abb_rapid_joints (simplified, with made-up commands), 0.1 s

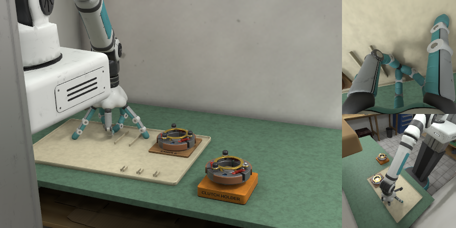R joints -26 83 55 0 43 -4, 652 288 7, -1 0 -100, 87 50 -1, 8, tips 0 -12 132, 103 -33 138, 7 10 132, -7 10 132, -102 -33 137. Torso joints 858. Base. Camera -559 -677 667, 79 49 -37, 52 -85 -2
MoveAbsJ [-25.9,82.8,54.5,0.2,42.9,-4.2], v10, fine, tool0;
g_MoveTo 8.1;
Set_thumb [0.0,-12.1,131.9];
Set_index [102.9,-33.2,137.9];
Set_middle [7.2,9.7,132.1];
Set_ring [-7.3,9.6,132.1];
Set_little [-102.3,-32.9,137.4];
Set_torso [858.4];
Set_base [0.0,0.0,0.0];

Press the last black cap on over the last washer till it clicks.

MoveAbsJ [-25.8,80.8,56.9,0.0,42.3,-4.1], v100, fine, tool0;
g_MoveTo 0.0;
Set_thumb [0.0,-3.3,125.2];
Set_index [100.5,-32.4,140.0];
Set_middle [1.4,2.4,125.7];
Set_ring [-1.6,2.2,125.7];
Set_little [-95.3,-30.9,141.4];
Set_base [0.1,0.0,0.0];
